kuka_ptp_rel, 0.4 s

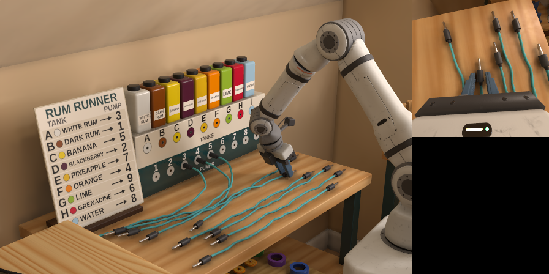R joints 9 34 109 -42 48 126, 533 -186 19, -12 -49 -86, -97 23 1, 23. Torso joints 389. Base. Camera -349 1429 799, 56 -76 -34, -80 -59 -1

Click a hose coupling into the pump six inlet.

PTP_REL {A1 -0.01, A2 0.06, A3 -0.01, A4 -0.01, A5 -0.01, A6 0.05}
GRIP(0.2)
